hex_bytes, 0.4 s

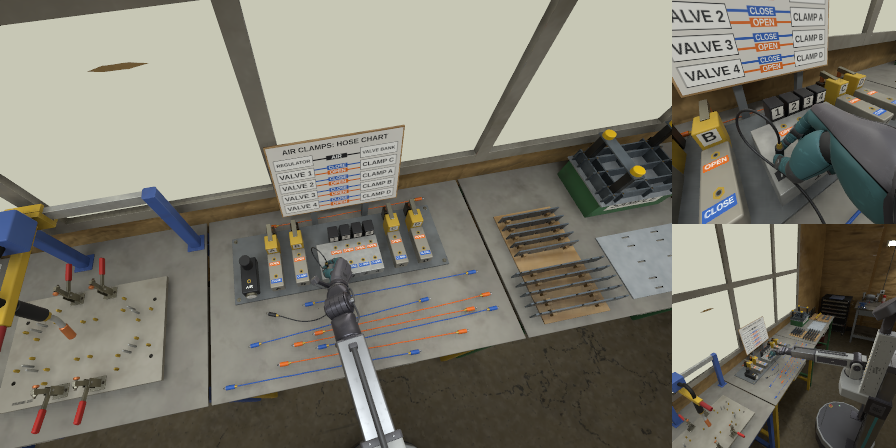R -53 1084 414, -50 76 41, 60 -3 80, 0, tips 14 39 122, 16 62 122, 7 33 70, -8 29 64, -17 31 56. Base. Camera 1165, -2 88 47, 100 2 0

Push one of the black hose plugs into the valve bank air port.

7E880583184A79D838FFF800800800800800800800800800800800800800800800800800800
